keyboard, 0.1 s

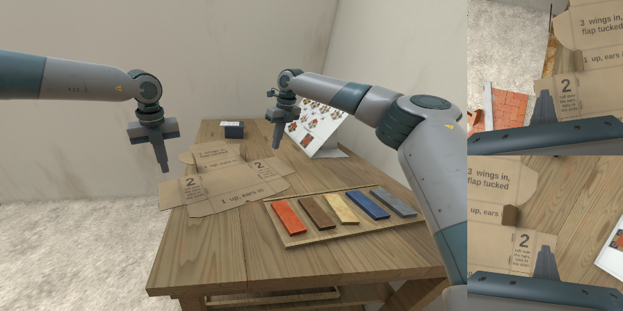R 179 304 645, -6 99 10, 91 2 40, 0. L -230 304 469, -4 99 12, 92 -2 39, 0. Base. Head -8 28. Camera 389, 0 48 88, 100 0 0

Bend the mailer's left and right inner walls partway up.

R> d14 f12 s2 k1 l1 L> a9 f13 s11 k2
